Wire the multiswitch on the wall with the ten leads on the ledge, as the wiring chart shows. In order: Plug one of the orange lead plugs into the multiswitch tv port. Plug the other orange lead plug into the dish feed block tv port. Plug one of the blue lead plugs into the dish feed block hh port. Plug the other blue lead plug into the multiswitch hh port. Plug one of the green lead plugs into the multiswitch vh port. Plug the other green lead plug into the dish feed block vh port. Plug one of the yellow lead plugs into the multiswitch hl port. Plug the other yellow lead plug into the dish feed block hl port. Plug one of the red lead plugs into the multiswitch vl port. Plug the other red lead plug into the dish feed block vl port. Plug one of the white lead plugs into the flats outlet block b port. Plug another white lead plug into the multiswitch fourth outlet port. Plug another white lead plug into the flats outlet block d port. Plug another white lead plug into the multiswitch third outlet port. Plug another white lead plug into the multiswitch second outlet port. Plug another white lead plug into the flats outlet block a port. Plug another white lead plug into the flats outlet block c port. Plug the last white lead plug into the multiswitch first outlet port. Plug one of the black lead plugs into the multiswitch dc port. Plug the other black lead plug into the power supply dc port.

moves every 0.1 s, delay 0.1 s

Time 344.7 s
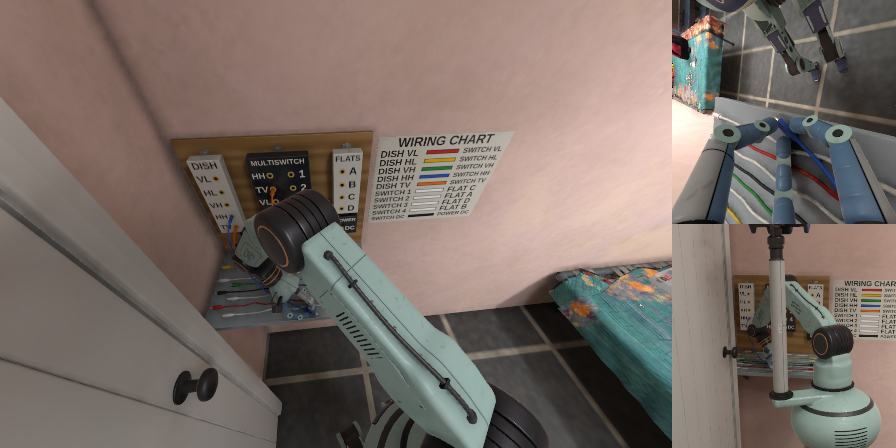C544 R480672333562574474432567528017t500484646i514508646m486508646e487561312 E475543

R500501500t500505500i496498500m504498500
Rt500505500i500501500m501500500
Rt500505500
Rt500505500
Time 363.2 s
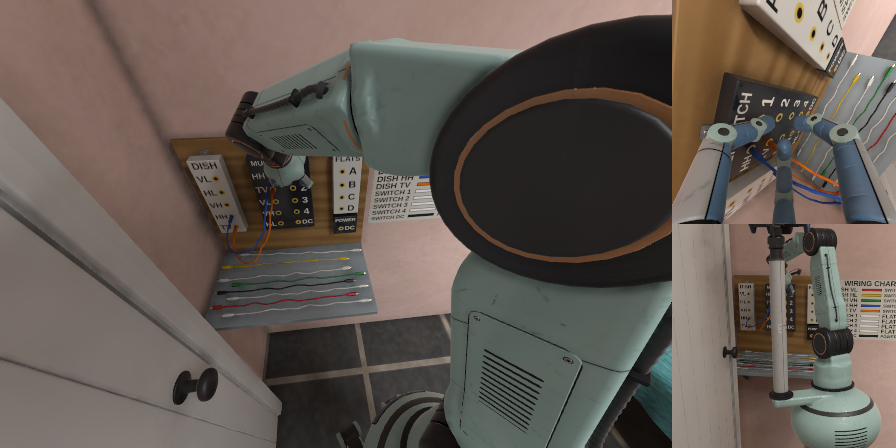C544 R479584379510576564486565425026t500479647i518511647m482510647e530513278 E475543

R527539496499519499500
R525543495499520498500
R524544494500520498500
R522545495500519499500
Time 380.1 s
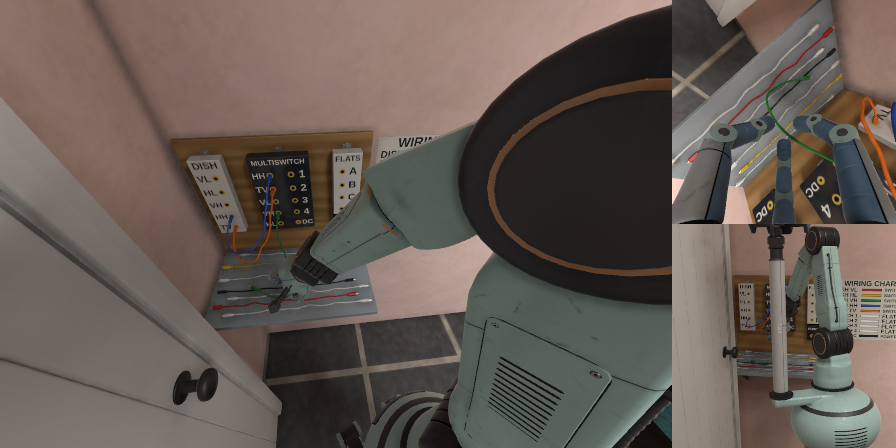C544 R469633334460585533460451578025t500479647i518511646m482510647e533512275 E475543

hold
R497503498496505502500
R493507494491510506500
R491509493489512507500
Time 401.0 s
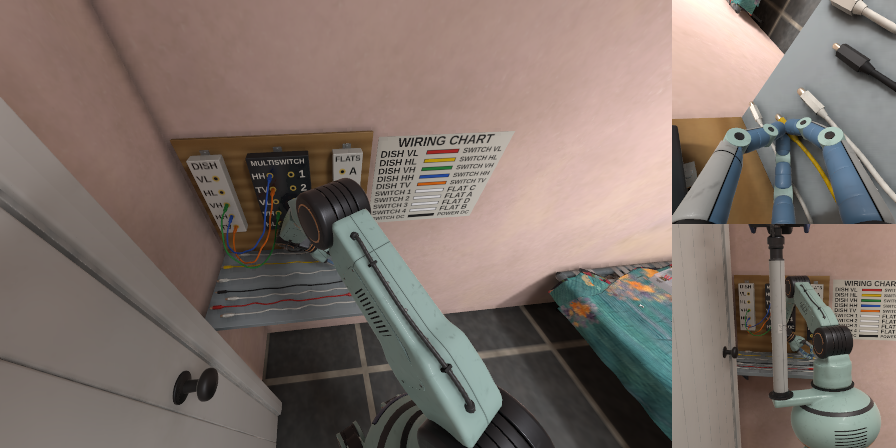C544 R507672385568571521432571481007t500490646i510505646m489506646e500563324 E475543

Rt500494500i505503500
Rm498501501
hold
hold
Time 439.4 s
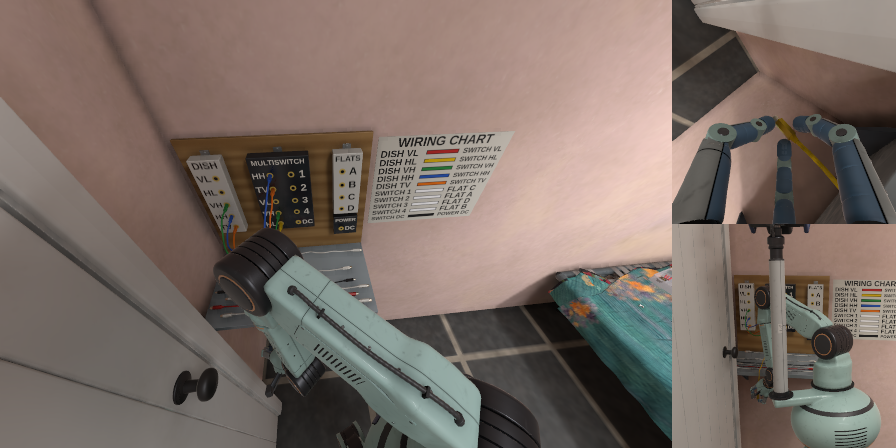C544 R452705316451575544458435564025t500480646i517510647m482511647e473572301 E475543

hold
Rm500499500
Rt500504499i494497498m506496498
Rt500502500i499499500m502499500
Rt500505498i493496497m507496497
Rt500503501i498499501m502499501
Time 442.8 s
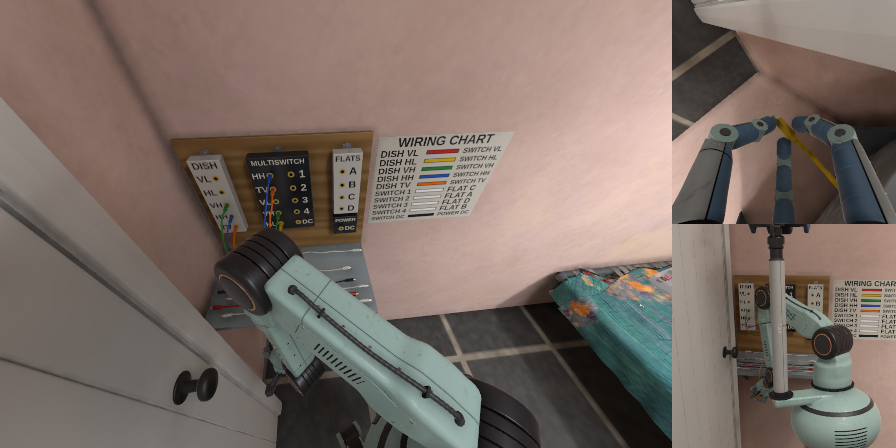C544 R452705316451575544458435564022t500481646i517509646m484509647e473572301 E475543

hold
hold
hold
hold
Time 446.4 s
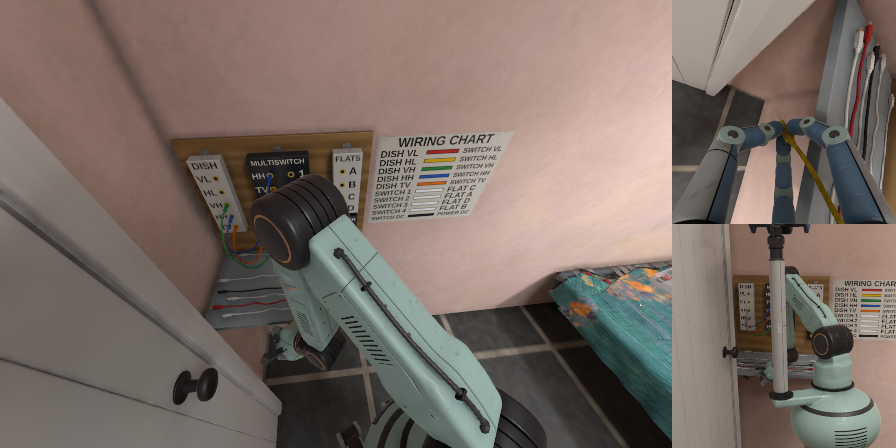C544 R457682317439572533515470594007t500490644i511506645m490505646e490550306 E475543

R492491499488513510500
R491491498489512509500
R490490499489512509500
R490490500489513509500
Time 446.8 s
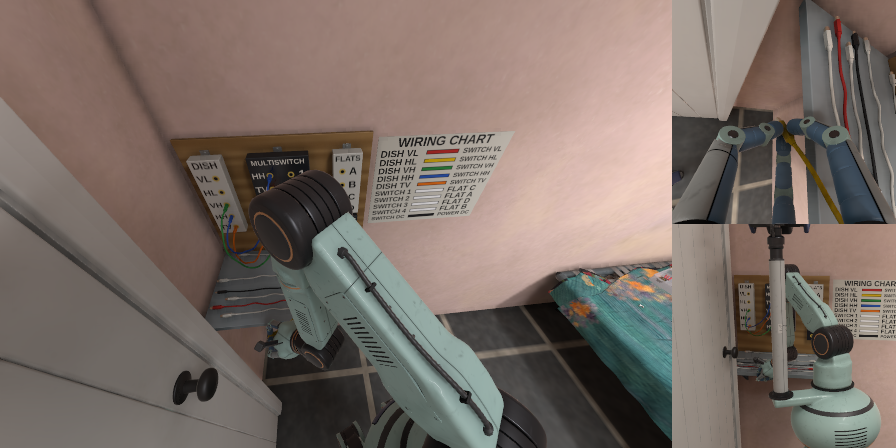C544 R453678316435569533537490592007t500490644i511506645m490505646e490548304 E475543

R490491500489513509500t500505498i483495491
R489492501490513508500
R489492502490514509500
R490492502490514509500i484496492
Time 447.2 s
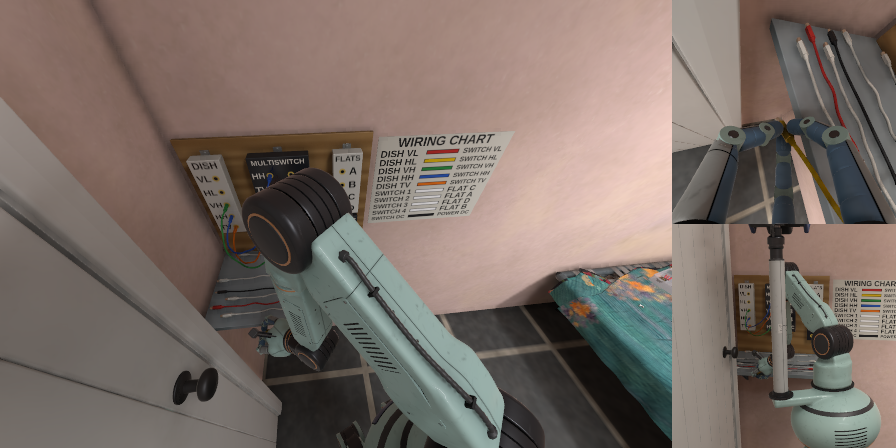C544 R448674317433565536555510583007t500490645i511506645m490505646e489546301 E475543

R490492504490514509500t500504498i485496492m517496490
R489492505490514509500i485497492m517496491
R489493505490513509500t500503498i486497492
R489494505490513509500m516496491
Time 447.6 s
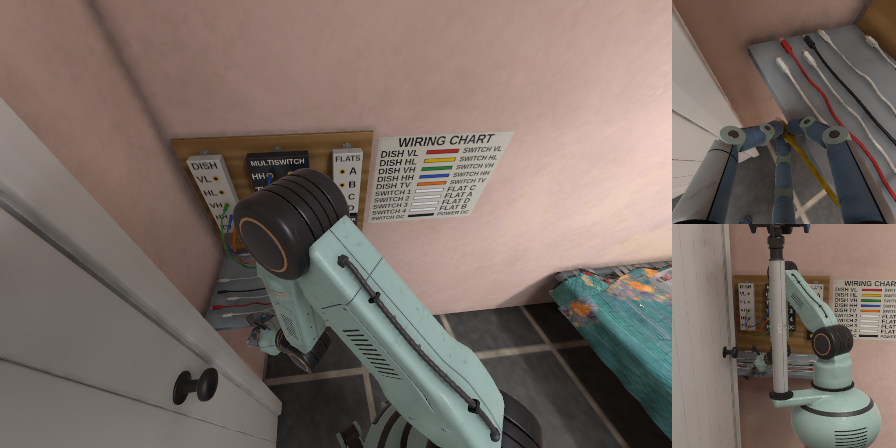C544 R443671319433562540568531566007t500490645i511507646m490506646e489545298 E475543

R489495506490514509500i485496492
R489495507490514509500t500504498i483495491m520494488
R490496507490514509500t500506497i481494489m522493486
R489497508490513508500i480494489
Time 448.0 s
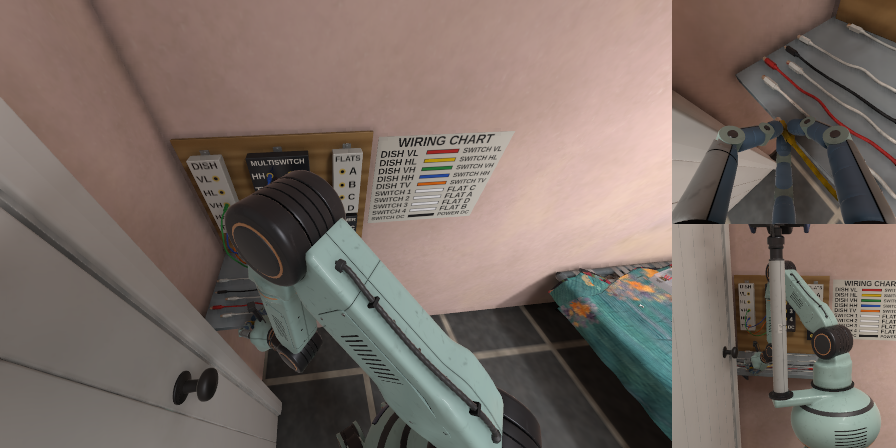C544 R439668322433559545574549545007t500490644i512507645m490505645e487544296 E475543

R489498510489514508500
R489498511489514509500m521494487
R489499511490513508500
R488500514490514508500
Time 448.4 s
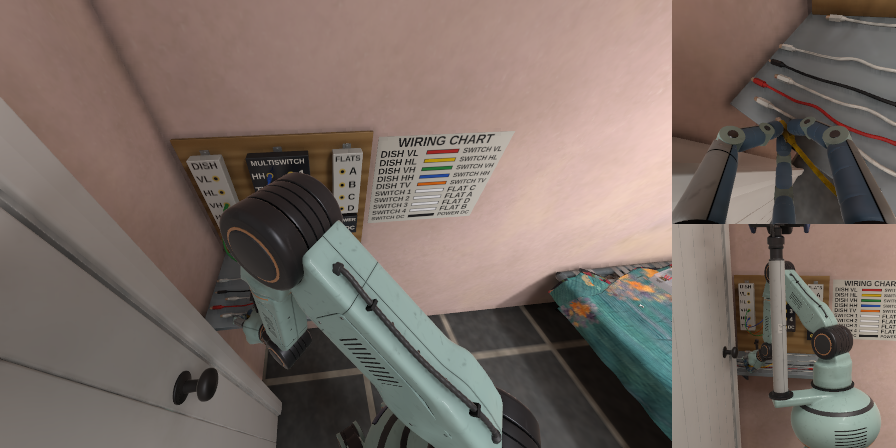C544 R434668327436558549574564520007t500490644i511506645m490505645e486544295 E475543

R487501517490514508500
R487502520490514507500
R487502525489514506500
R485503532488514506500
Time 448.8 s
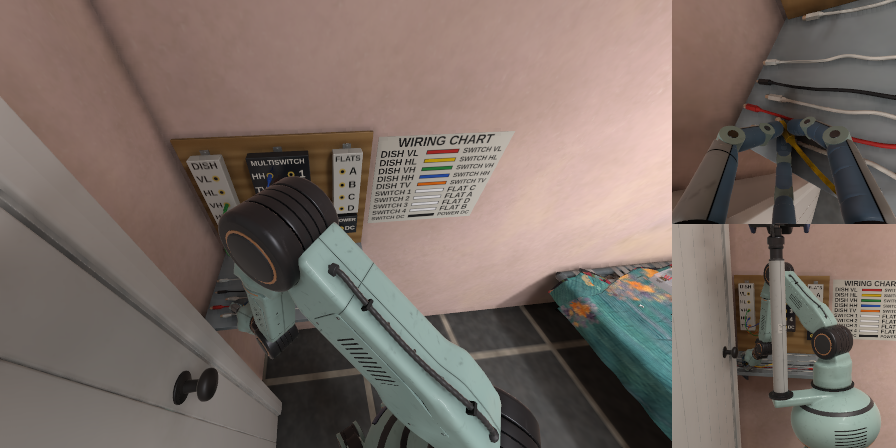C544 R428669336440560553568573493007t500490644i511506645m490505645e486546297 E475543

R486502538488514506500
R488501544488514504500m521495487
R490500548488514503500
R494498552488513503500t500505498
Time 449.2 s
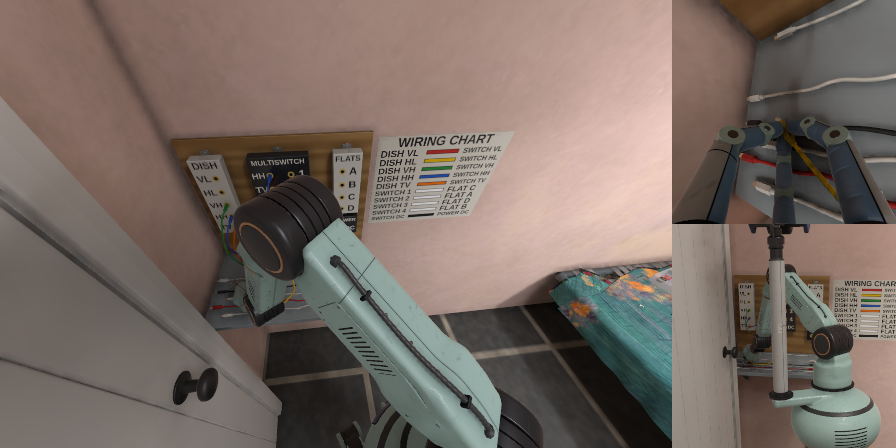C544 R423670355447566554558574466007t500490644i511507645m490506645e488549303 E475543

R497498549488511503500i480495489
R500501540491509502500
R501504527494506501500t499504498i481495490
R501506513i482496490m520495488
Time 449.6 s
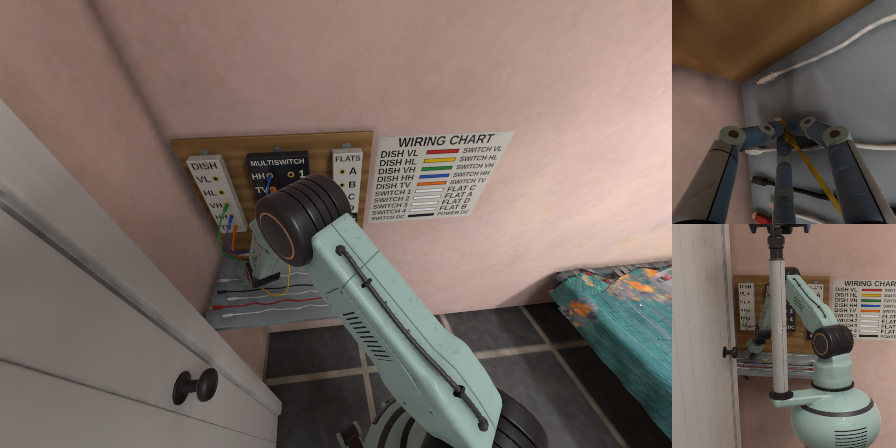C544 R422670372452572551549570448007t500490645i511507645m490506645e490553309 E475543

R501506504t499503498
R500503501
Rt500503499i482496491
Rt499504499i480495489m521494487
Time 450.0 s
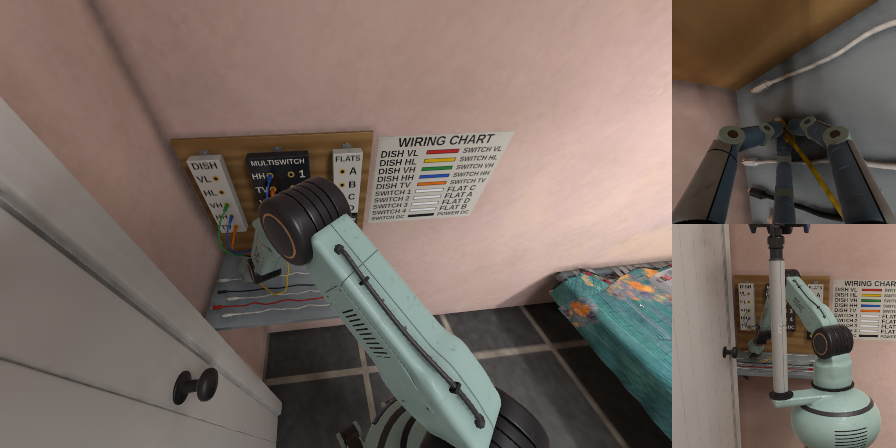C544 R422672373452572551549570448007t500490644i512507645m490506645e490555310 E475543

Rt499505498i479494488m522494486
Rt499504498i481495489m521495487
Rt500503498i485495492m516494490
Rt500501500i494499498m507498497
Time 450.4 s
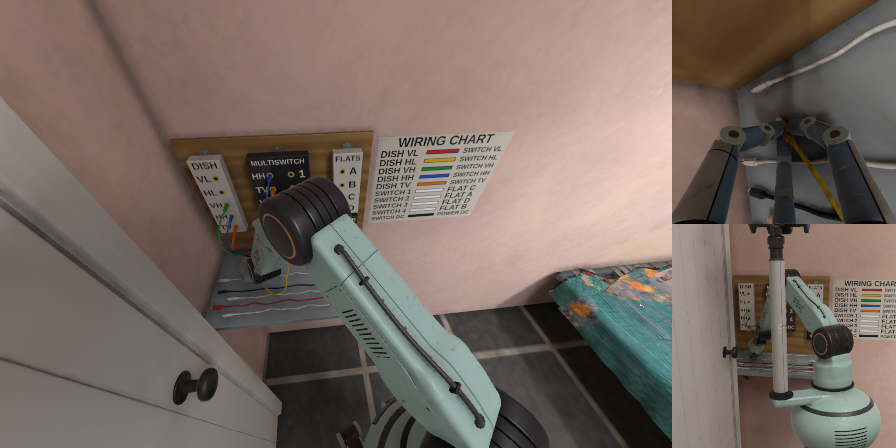C544 R422672373452572551549570448007t500490645i512507645m490506645e490555310 E475543

Rt500499500i501500500m499500500
Rt500498500i502501500m498502500
Rt500498500
hold
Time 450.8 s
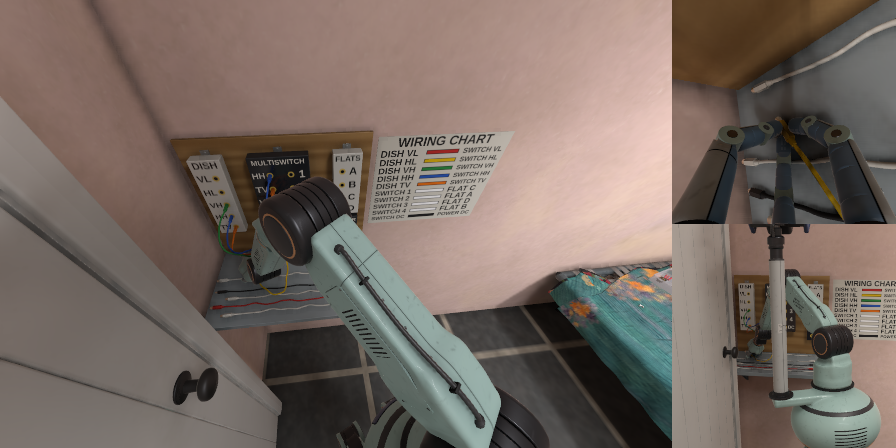C544 R422672373452572551549570448012t500488645i514507646m487507646e490555310 E475543

Rt500495501i504503500m497502500
R501497501t500493501i505503500m496503500
R502493502i504503501
R504487504t500496501i501501501m497502501
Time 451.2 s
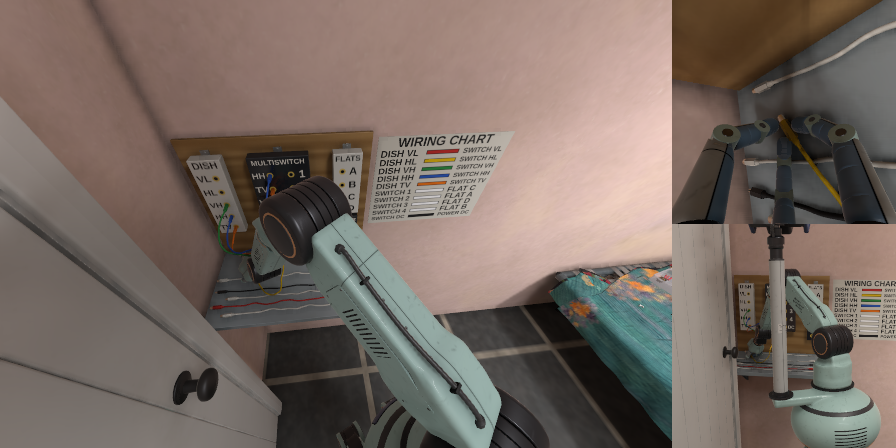C544 R423671374452572551549570448022t500482646i518510646m484510646e491554310 E475543

R506483505
R505487503
Rt500499500
hold
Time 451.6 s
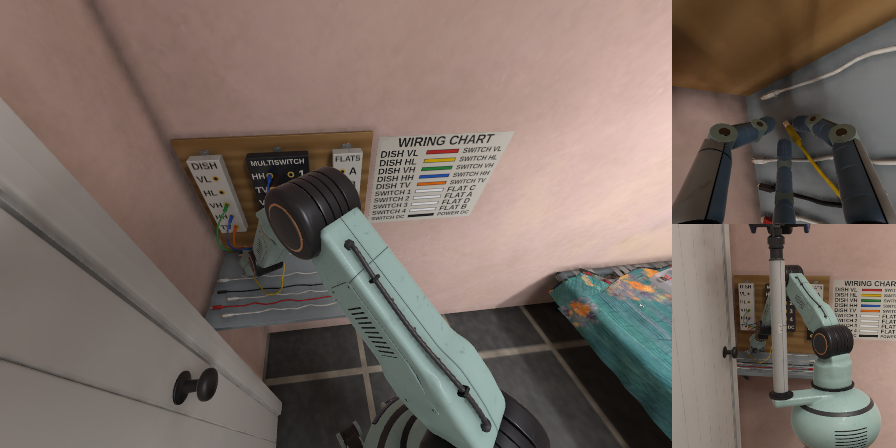C544 R424665375452572551549570448024t500480647i517510647m483511647e493550309 E475543

hold
R497503498499503501500
R495507495500506502500
R494510493500507502500
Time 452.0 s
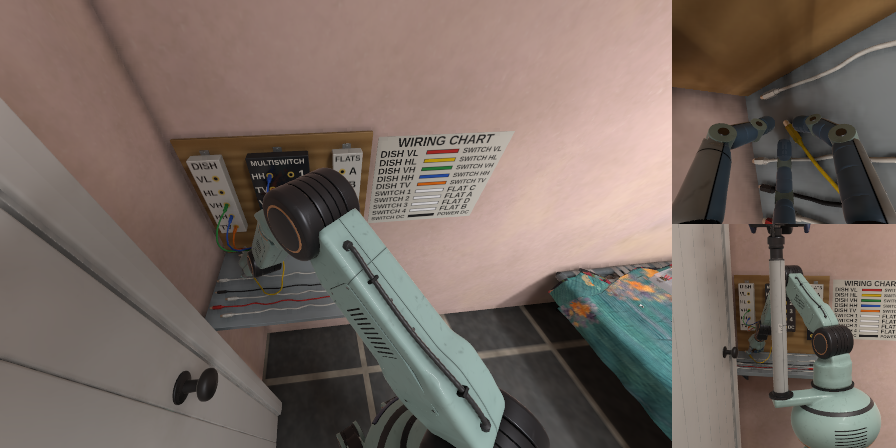C544 R423667374453571553546570446025t500480646i517510647m483511647e491551309 E475543

R495511494500507501500
R497510497501505499500
R500508499501503498500
R500504500
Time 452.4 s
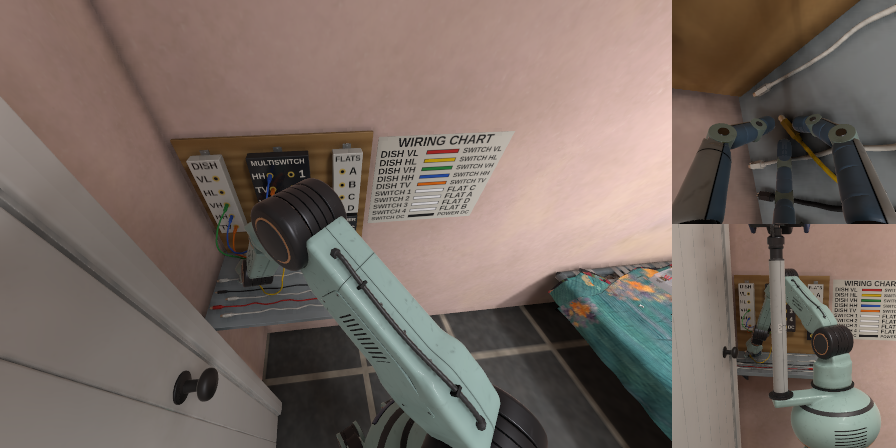C544 R422671373458571557542571443025t500480646i517510647m483511647e488554308 E475543

hold
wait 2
R500501500t500505500i496498500m505497500
R501501500
R501501500i496498500m505497500
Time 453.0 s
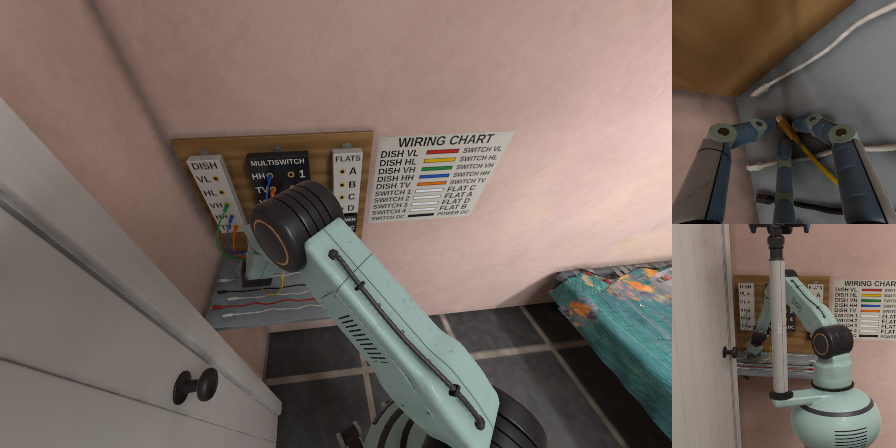C544 R422672373458571557542571443021t500482646i516509647m484509647e488555308 E475543

Rt500505500i496497500m505497500
R500501500i496497500m505497500
Rt500505500i496497500m505497500
Rt500505500i499500500m501499499
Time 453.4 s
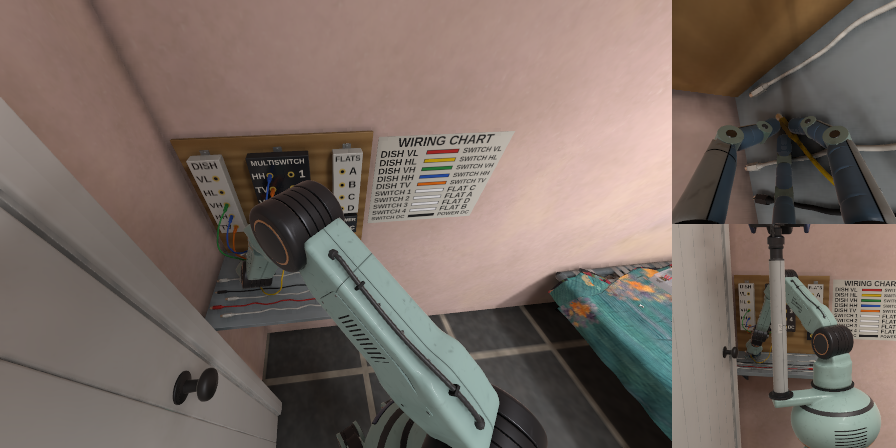C544 R422672373458571557542571443010t500487646i512506647m489506647e488555308 E475543

Rt500505500
Rt500505500
Rt500505500
Rt500506496i489494494m511495494
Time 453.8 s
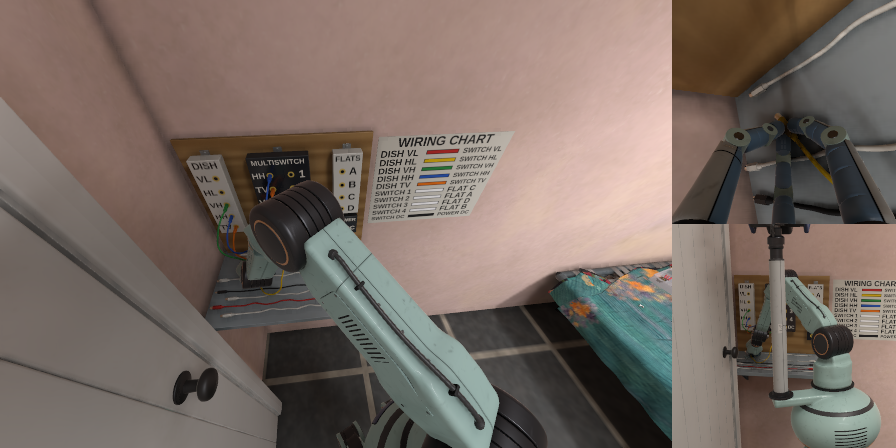C544 R422672373458571557542571443006t500493647i512506647m489505647e488555308 E475543

Rt500515490i476487484m523487485
Rt500522483i467482473m532482473
Rt500521484
Rt500521484i469484473m532484473
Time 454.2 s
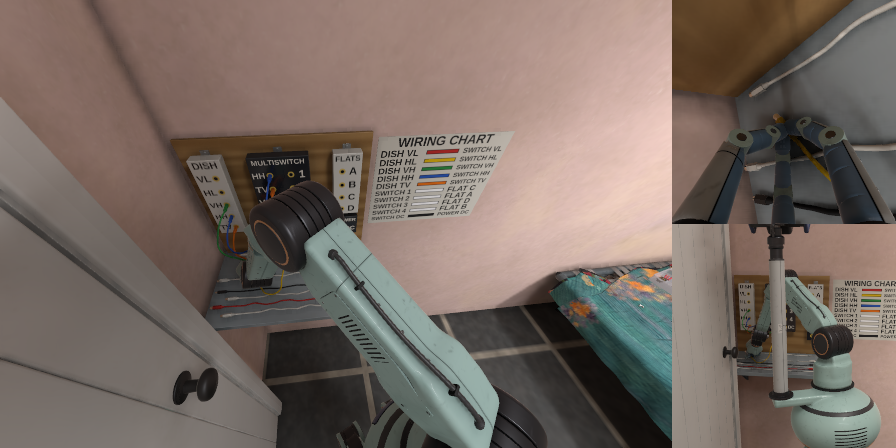C544 R422672373458571557542571443000t500497644i509503645m491503645e488555308 E475543

Rt500521484i468484472m532483472
Rm533483471
Rt500521484i467483471
Rt500522483i467483470m534482469
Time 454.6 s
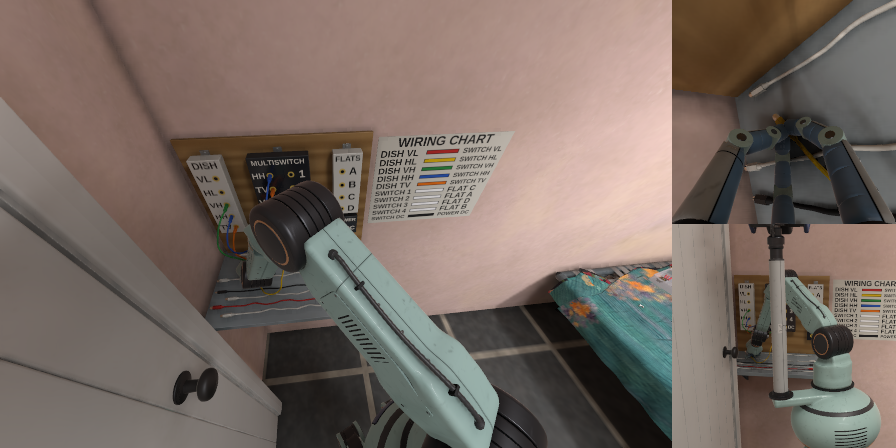C544 R422672373458571557542571443000t500498644i509503645m491503645e488555308 E475543

Ri466483470
R500499500t500523482i466483468m535482468
R500496500
R500493499t500497502i496500499m504500499
R502490494499501500500t500508495i482492489m518492489
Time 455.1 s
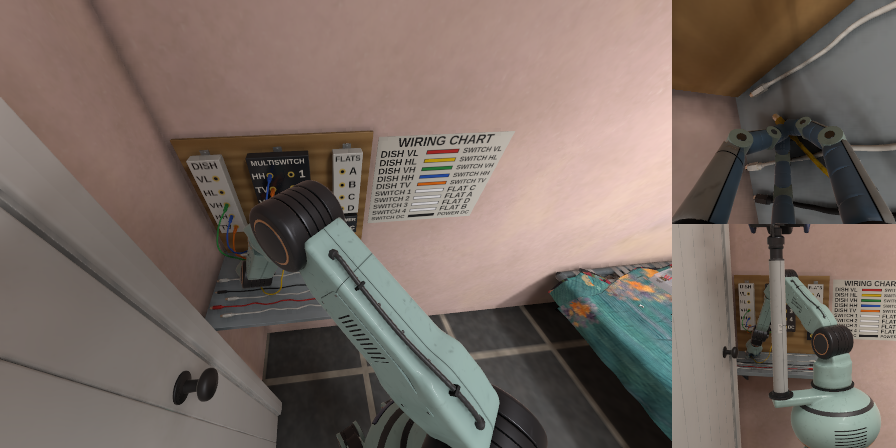C544 R422671372458571557542571443000t500498643i509503645m491503645e488554308 E475543

R504489486t500519486i470485475m530485475
R508494472498502501500t500525480i465482467m535482467
R512499460497503501500i465483468
R516499454497503501500t500523482
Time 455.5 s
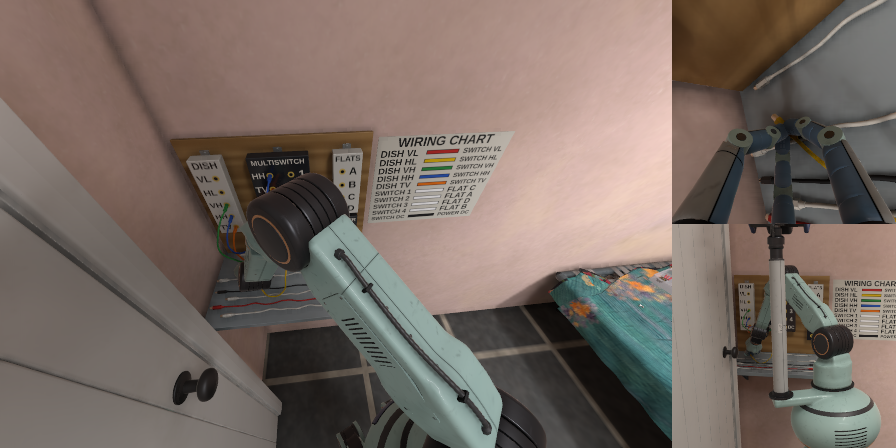C544 R425668363459572556539570440000t500498643i509502646m491503646e489547302 E475543

R519494454496504502500t500522483
R520484456495504503500
R520476459494503502500
R518468464494502502500
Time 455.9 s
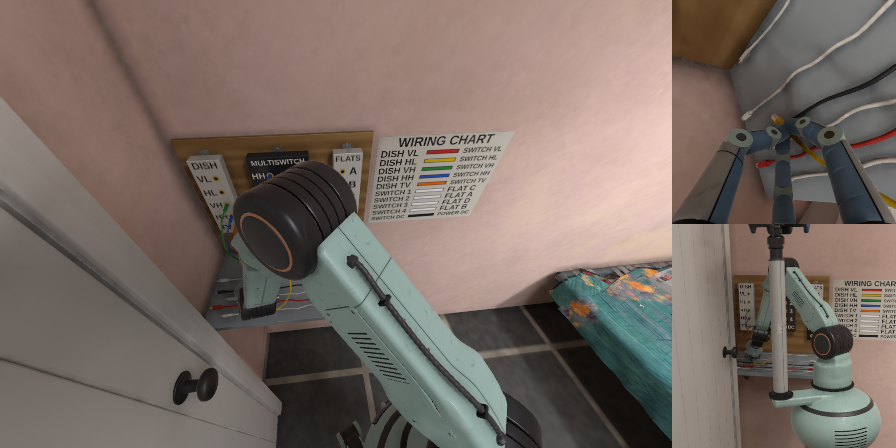C544 R433663343459573554534567434000t500498643i509502646m491503646e494536292 E475543

R514462469495503503500
R507458475495503504500
R501455481496503504500
R497452489497504505500
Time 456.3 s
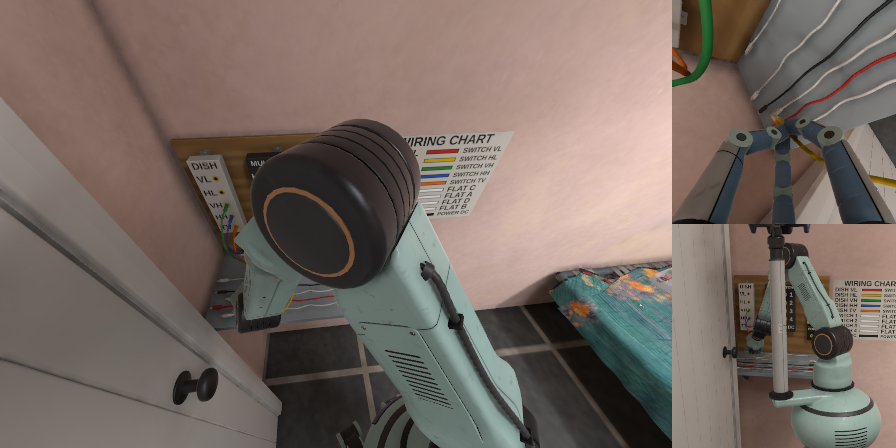C544 R438646331457575551527564428000t500498643i509503646m491503646e507522282 E475543

R493450495497504506500
R492449502498505507500
R491449507498505507500
R490450512499505507500
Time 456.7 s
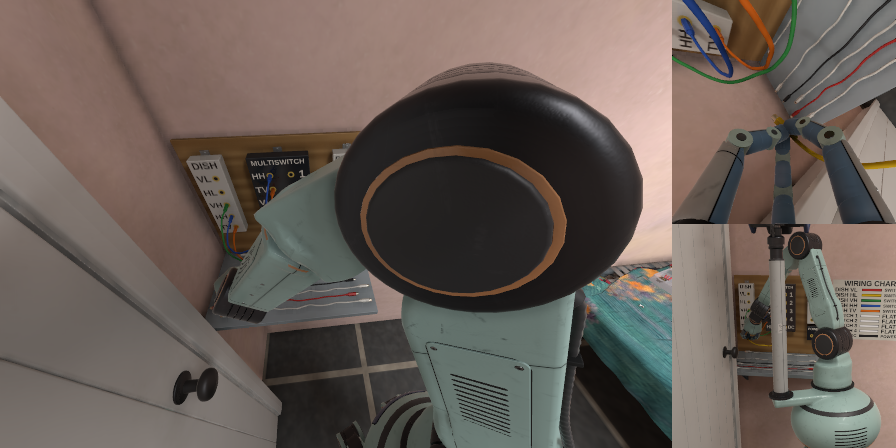C544 R435624329454572551516564425000t500498643i509502646m491503646e521515274 E475543

R489451516499506507500
R489457519499506506500
R488461522499506506500
R488466528499507505500
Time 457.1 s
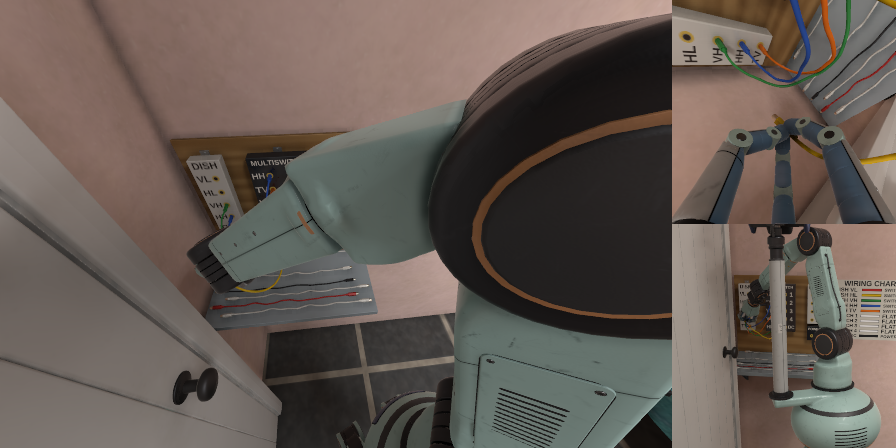C544 R430604337451568554503563423000t500498643i509502646m491503646e527512272 E475543

R489472534499507505500
R488479541499507505500
R487486546498507504500
R488496550498507503500
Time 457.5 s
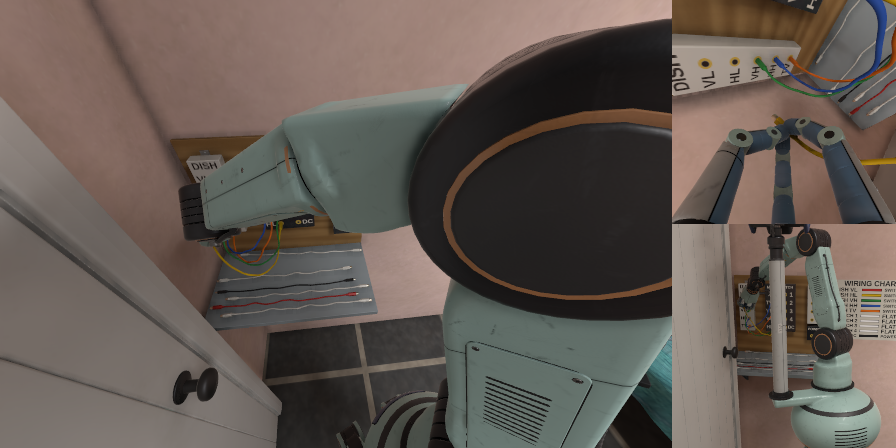C544 R424592353452566558490561422000t500498643i509503646m491503646e522515277 E475543

R489504550498506503500
R491509546498504503500
R493510538499503502500
R496506524500502501500
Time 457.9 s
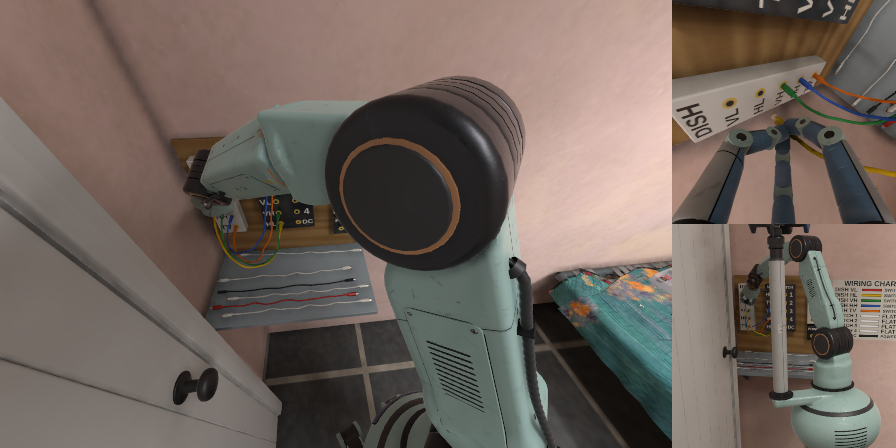C544 R420595373454567558482558420000t500498643i509503646m491503646e513522287 E475543

R498503513500501501500
R500500505
hold
R500500500
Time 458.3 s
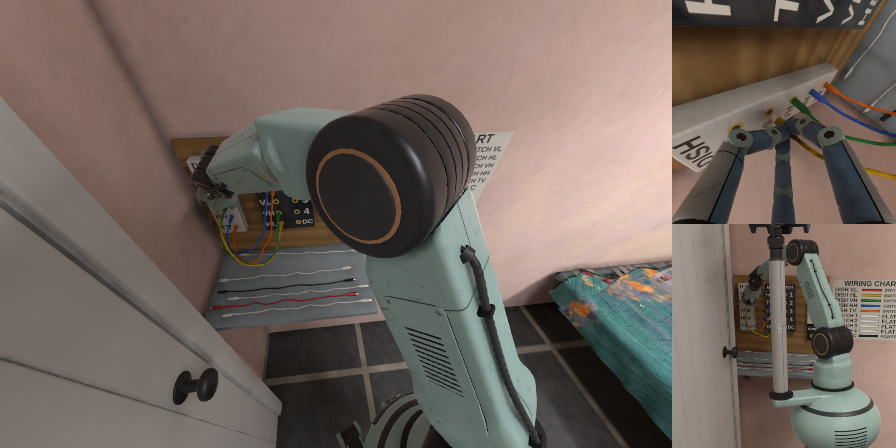C544 R419596378454566559481557420000t500498643i509503646m491503646e511523290 E475543

hold
hold
R500500503499502500500
R499499505497503500500
R499499505497502500500
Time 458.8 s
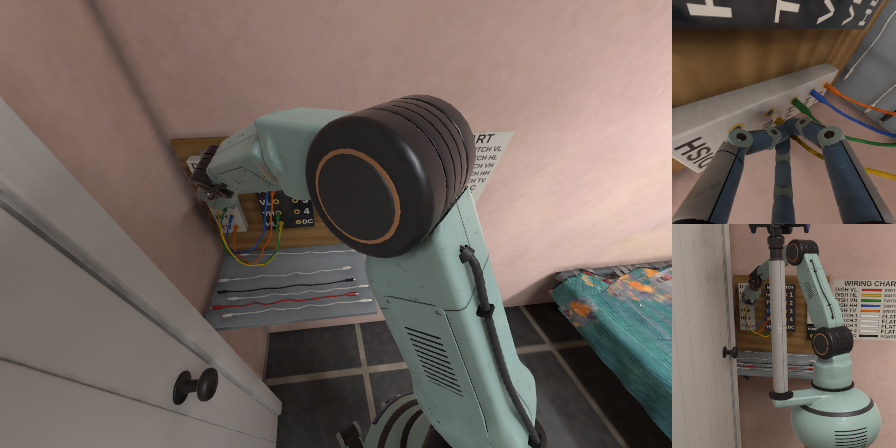C544 R419596379455567559479556420000t500498643i509503646m491503646e511524290 E475543

R499499505498500500500
R500500505498499500500
R500500505
hold
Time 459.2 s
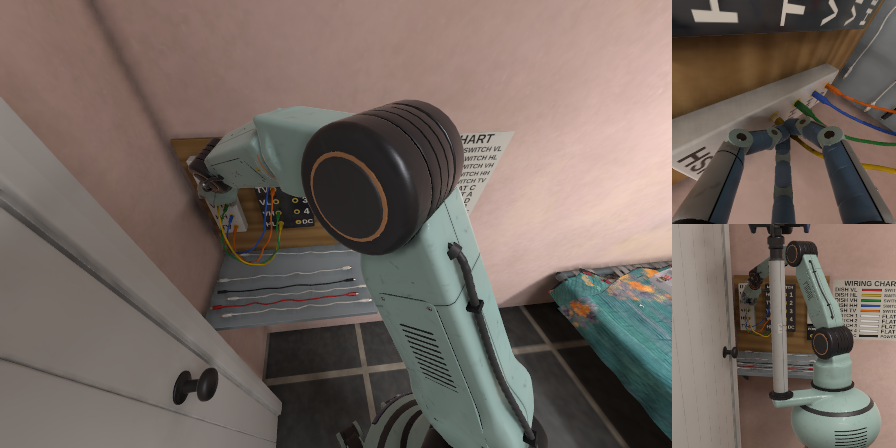C544 R419595381455569557479553418000t500499643i509503646m491504646e510525292 E475543

hold
hold
R499500506501501500500
R498500509502501500500
R498500511503502500500
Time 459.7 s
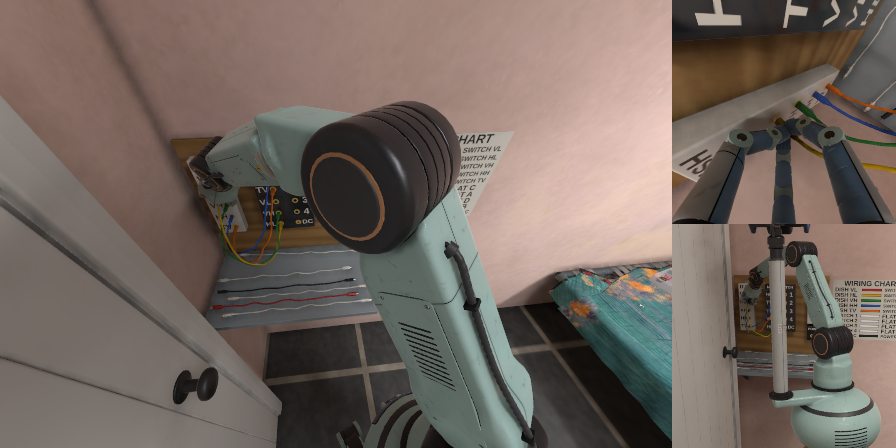C544 R419595382456569557479554418000t500500642i509504646m491504646e509526293 E475543

R498500512503502501500
hold
hold
R500500507
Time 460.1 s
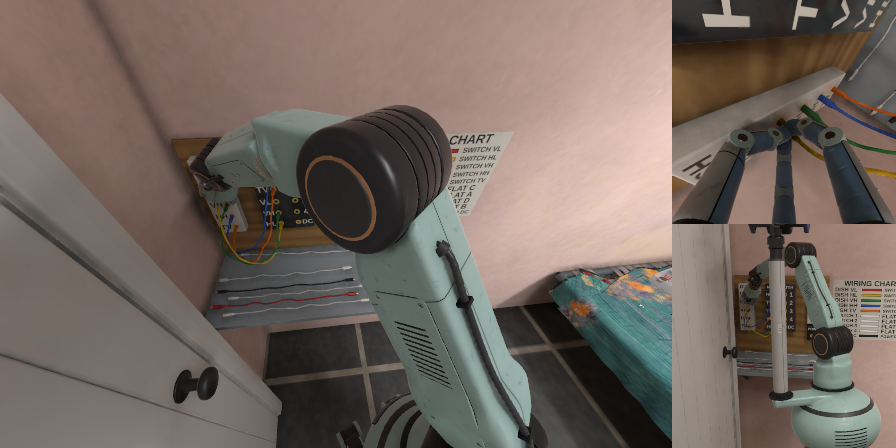C544 R418595384456567559477555420000t500500642i509504646m492505646e509526293 E475543

hold
R500500506
R500500502
R501500497
R501500497
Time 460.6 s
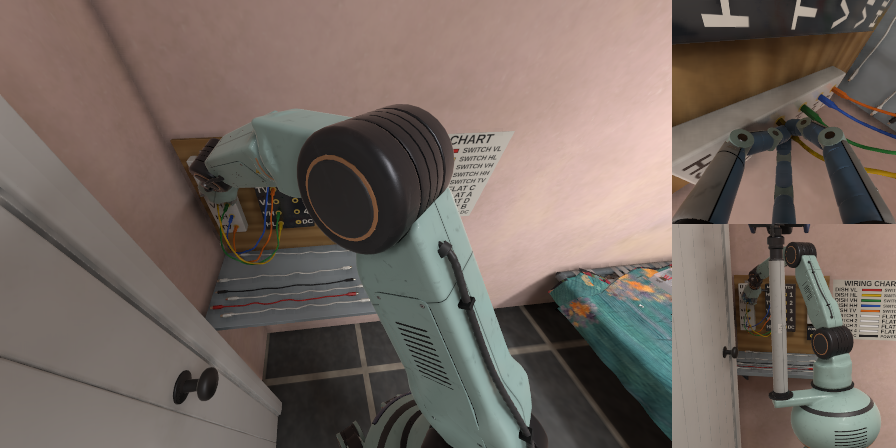C544 R418595383456567560477556420000t500500642i509504646m491504646e510525292 E475543

Rt500520484
R501500498
hold
R500500500
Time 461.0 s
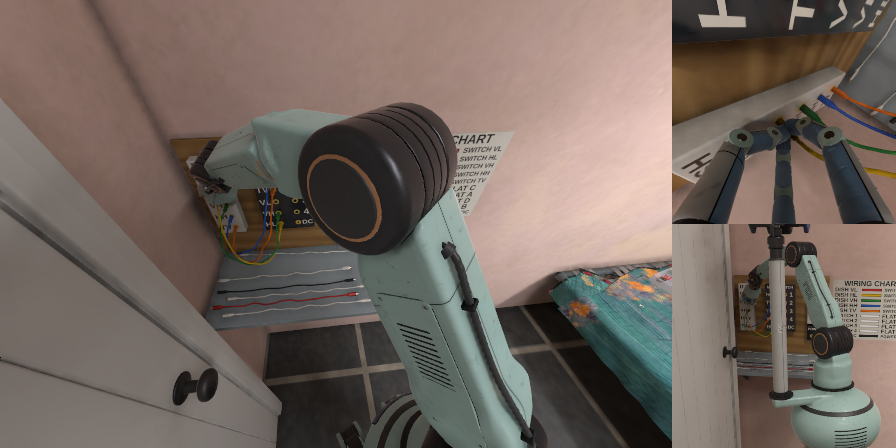C544 R419595383456567560477556421000t500499642i509503646m491504646e510525292 E475543

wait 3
Rm534481468
Rt500515489i470485475m529484475
Rt500502498i485493490m515493490
Rt500489503i500502499m499502499
Rt500487503i503505501m496504501
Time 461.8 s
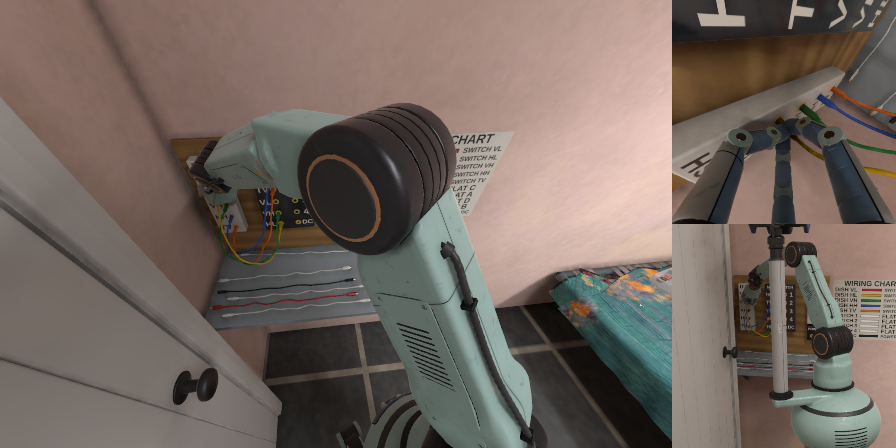C544 R418595383456567560477556420000t500496643i510503646m491503645e509525292 E475543

hold
R500500500t500494502m497504502
Rm499502501
Rt500500501
Rt500501501m501499500
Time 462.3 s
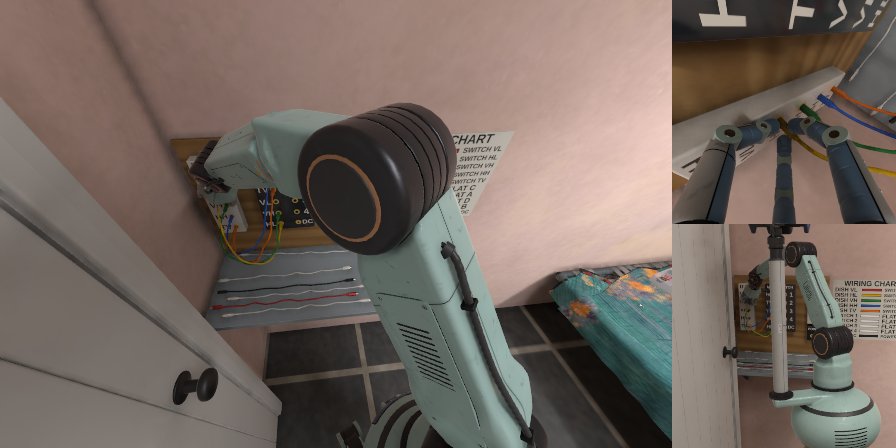C544 R418595383456567560477556420012t500486647i512507647m488507647e509525292 E475543

Ri499500500
Rt500499500i501501500m499500500
R501500498
R501499495t500497500i503501500m498501500
R502497494t500497500i503501500m497501500
R504495494t500497500i503501500m497502500
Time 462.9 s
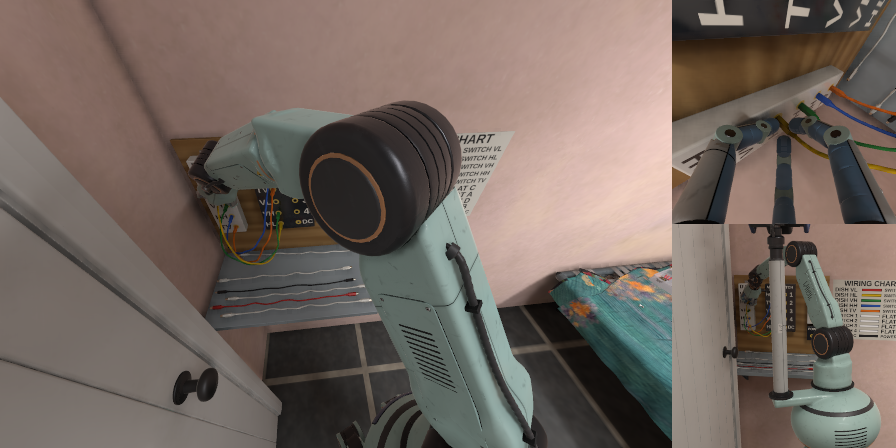C544 R419595381456567560477556421016t500484647i514508647m486508647e510524291 E475543

R505493494t500496500i503502500m496502500
R505492494500501499500i503502500
R509490486499503498500
R515486476497506498500t500499500
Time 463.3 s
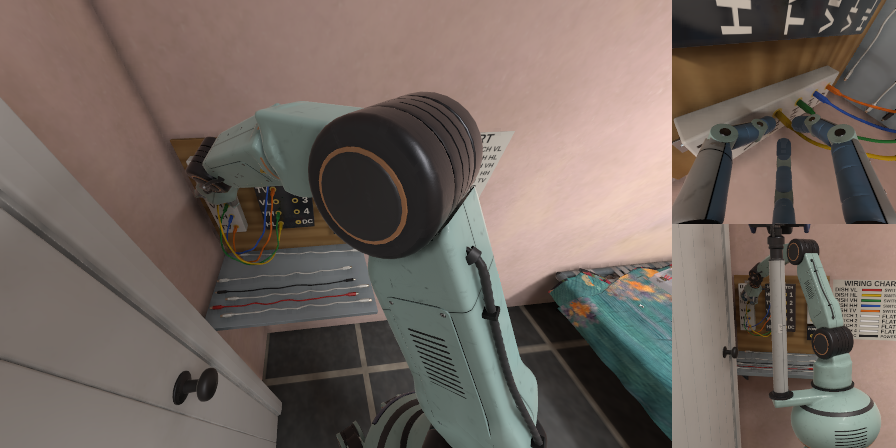C544 R422591377458568560476556421024t500480647i517510647m483510647e513522287 E475543

R523484468496509496500
R528486462495512495500
R531490459495515495500
R533495459495516494500
